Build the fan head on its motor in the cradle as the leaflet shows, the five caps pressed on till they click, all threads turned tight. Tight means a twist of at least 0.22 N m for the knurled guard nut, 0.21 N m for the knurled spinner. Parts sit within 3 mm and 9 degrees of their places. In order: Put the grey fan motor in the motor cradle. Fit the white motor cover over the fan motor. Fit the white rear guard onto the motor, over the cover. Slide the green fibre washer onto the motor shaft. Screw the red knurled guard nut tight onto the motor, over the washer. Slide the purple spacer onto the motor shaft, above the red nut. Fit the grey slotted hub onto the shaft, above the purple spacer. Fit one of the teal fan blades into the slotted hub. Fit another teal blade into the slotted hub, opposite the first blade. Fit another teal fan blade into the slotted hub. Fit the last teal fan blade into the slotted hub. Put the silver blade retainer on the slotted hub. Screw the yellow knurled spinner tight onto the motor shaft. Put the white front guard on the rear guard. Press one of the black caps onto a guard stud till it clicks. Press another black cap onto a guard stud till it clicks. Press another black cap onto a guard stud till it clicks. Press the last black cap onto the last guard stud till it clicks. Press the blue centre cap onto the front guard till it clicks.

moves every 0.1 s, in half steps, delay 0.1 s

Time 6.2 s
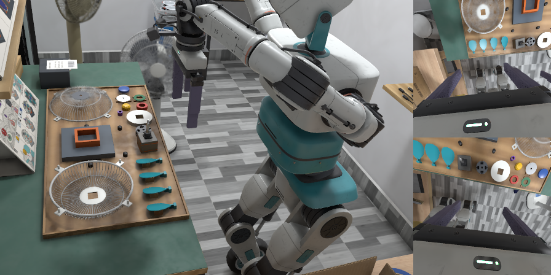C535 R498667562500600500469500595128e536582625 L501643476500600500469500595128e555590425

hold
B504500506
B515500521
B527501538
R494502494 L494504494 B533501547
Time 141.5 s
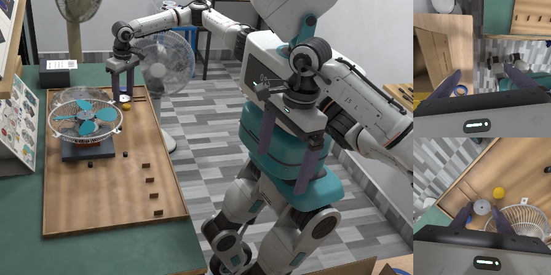C535 R443713600500600500444500417062e509633633 L555643424500600500455500589128e612607385

R500500500500500500460
R500500500500500500460
R500500500500500500460
R500500500500500500490
R500500500500500500490
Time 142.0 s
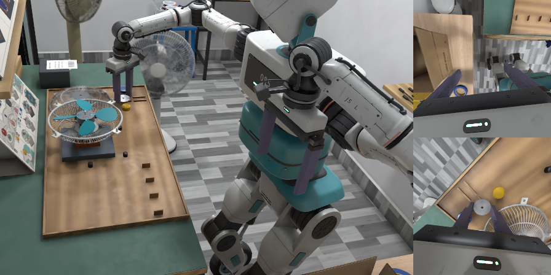C535 R443713600500600500444500417050e509633633 L555643424500600500455500589128e612607385

R500500500500500500490
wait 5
R500470500
R499438497
R497416486
R493410470501498498500
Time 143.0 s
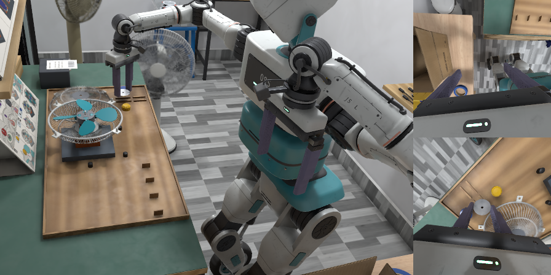C535 R442702599499600500444500417050e510632633 L555643424500600500455500589128e612607385

R488420445501496498500
R482436424e452476467 Le500500500
R480450409500498500500
R477458402500496500500
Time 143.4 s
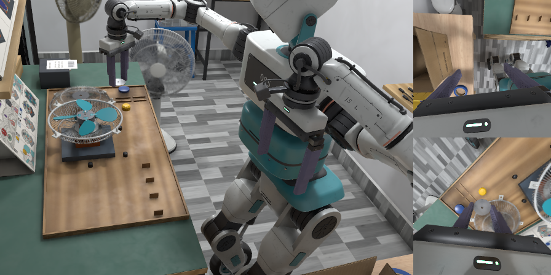C535 R439686584500600500446500416050e500628626 L555643424500600500455500589128e612607385

R479468399500496500500
R477470398499496502500
R475468398499496502500
R476466397
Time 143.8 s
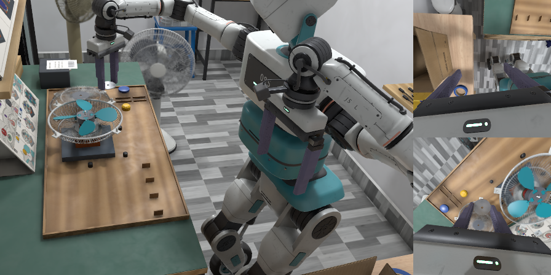C535 R433679559500600501449501414050e488623613 L555643424500600500455500589128e612607385

R477466398498496499500
R477468398
R476468400499496502500e465470414
R477472402
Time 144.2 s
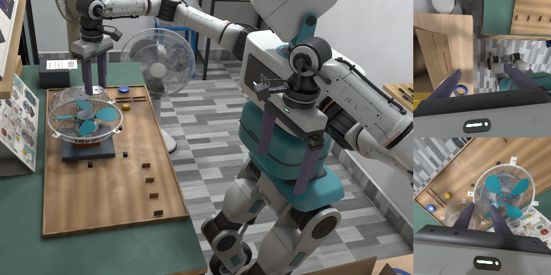C535 R429673539501600500451501413050e478617594 L555643424500600500455500589128e612607385

R482492417
R488520438
R491538466499498502500
R495542490
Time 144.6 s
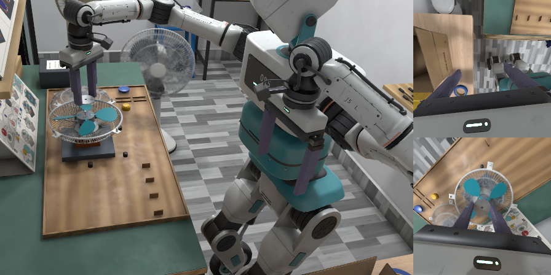C535 R426675526500600500452500412050e475617582 L555643424500600500455500589128e612607385

R500528500
R502512501
R500504500
hold
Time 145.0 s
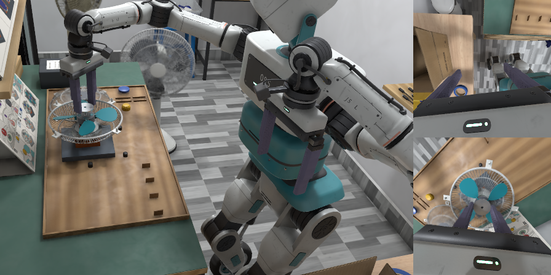C535 R426679525500600500452500412050e474618583 L555643424500600500455500589128e612607385

hold
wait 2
R500504500
R500512500
R499518502501500498500
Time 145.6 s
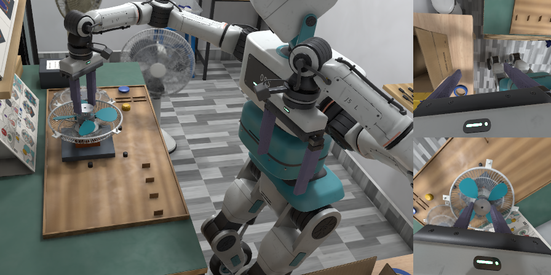C535 R426681526500600500452500412050e474619583 L555643424500600500455500589128e612607385

R499518502
R500518500
R500516500
R500510500
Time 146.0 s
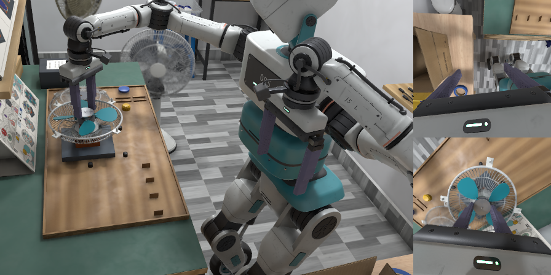C535 R426684526501600500452501412050e474621583 L555643424500600500455500589128e612607385

R500506500
R500502500
hold
hold
R500500500500500500511
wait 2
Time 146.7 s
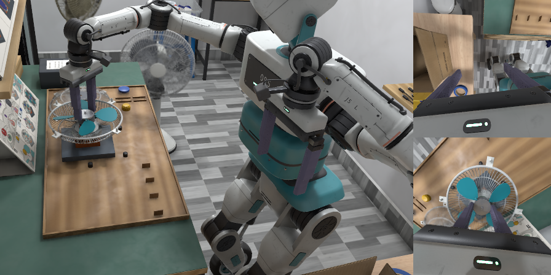C535 R426685526500600500452501412050e474621583 L555643424500600500455500589128e612607385

hold
hold
hold
R500484500
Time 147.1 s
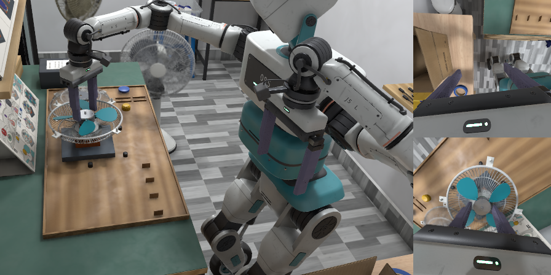C535 R426685526500600500452501412061e474621583 L555643424500600500455500589128e612607385

R500456500
R504438509500492500480
R512438526500476500500
R520462551500458500500
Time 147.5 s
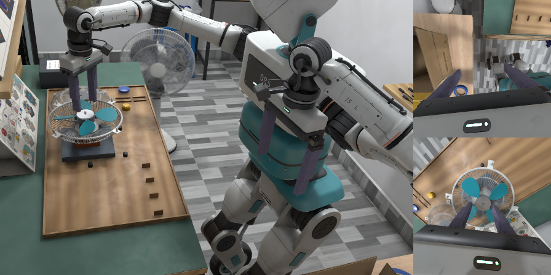C535 R427674528500600500459500409061e475617585 L555643424500600500455500589128e612607385

R529496578500444500500
R534520595500430500500
R537526599501420498500
R537526599501414498500
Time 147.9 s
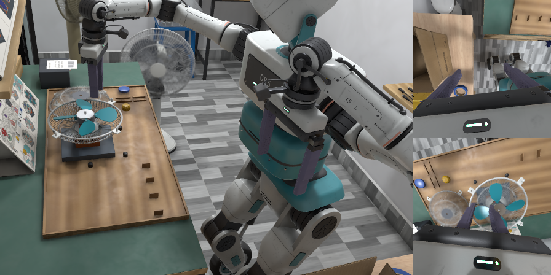C535 R433676547499600500509500400041e482620604 L555643424500600500455500589128e612607385

R536526596501410498500e553520584
R535526598501408498500
R537526599501410498500
R535534594501414498500
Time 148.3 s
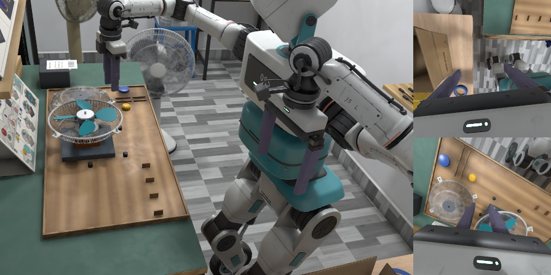C535 R442682571499600500575501434041e495626621 L555643424500600500455500589128e612607385

R533544585501420498500
R527562569501430498500
R517580548501440498500
R509580527501456498500
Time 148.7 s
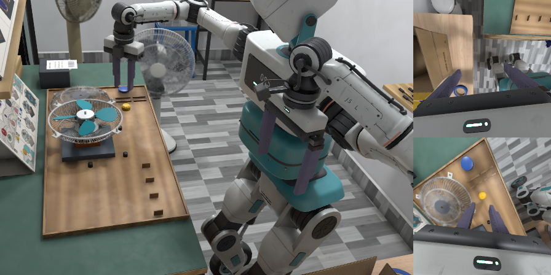C535 R447697584500600500597500477041e506631631 L555643424500600500455500589128e612607385

R504564512500476500500
R501540503500490500500
R500518500
R498506499
